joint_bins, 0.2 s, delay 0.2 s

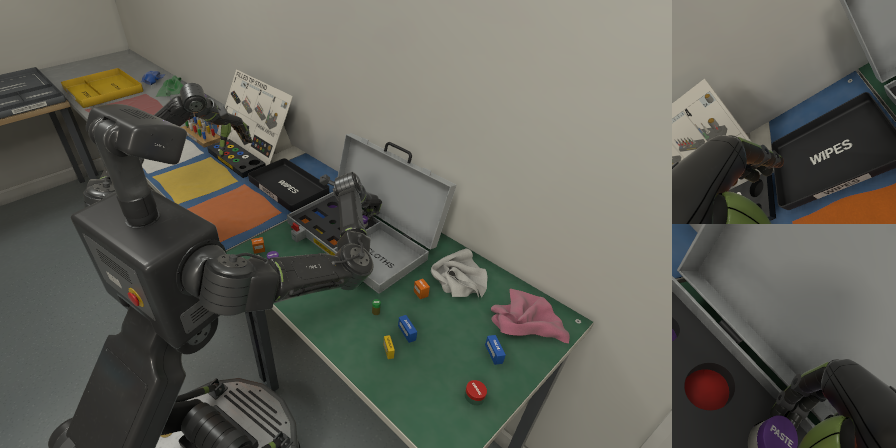R joints 65 19 -59 69 -144 72 -138, 658 -110 40, 0 -1 -100, 100 2 0, 31, tips 15 21 125, 24 68 126, 6 66 126, -10 43 56, -22 42 51. L joints 73 56 -42 106 64 -97 36, 514 301 246, 0 0 -100, -100 0 0, 96, tips 15 12 123, 21 -106 124, 4 -106 125, -13 -107 122, -28 -104 102. Torso joints 357. Base. Camera -298 -767 937, 61 49 -62, 61 -79 -2

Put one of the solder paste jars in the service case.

128 128 128 127 128 128 128 121 128 129 128 128 130 128 128 132 128 128 126 132 129 127 131 128 128 128 128 128 128 128 255 128 128 128 128 128 128 128 128 128 128 128 128 128 128 128 128 128 128 128
